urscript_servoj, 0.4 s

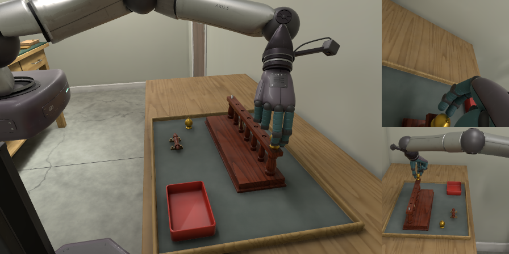R joints -22 77 -66 58 28 75 92, 644 -152 994, 1 1 -100, -39 -92 -1, 28, tips 15 27 124, 24 70 125, 6 70 125, -10 40 66, -22 39 60. Torso joints 781. Base. Camera 393 -567 1265, 13 87 -48, 99 -16 -2
servoj([-0.3879, 1.3354, -1.1549, 1.0166, 0.4948, 1.3158, 1.6020])
rq_move(181)
set_thumb([0.015, 0.027, 0.124])
set_index([0.024, 0.070, 0.125])
set_middle([0.006, 0.070, 0.125])
set_ring([-0.010, 0.040, 0.066])
set_little([-0.022, 0.039, 0.060])
set_torso([0.781])
set_base([0.000, 0.000, 0.0000])

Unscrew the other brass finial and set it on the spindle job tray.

servoj([-0.2829, 1.3890, -1.1559, 0.8104, 0.5245, 1.5791, 1.8539])
rq_move(209)
set_thumb([0.016, 0.031, 0.124])
set_index([0.024, 0.064, 0.125])
set_middle([0.006, 0.064, 0.125])
set_ring([-0.010, 0.040, 0.067])
set_little([-0.021, 0.039, 0.059])
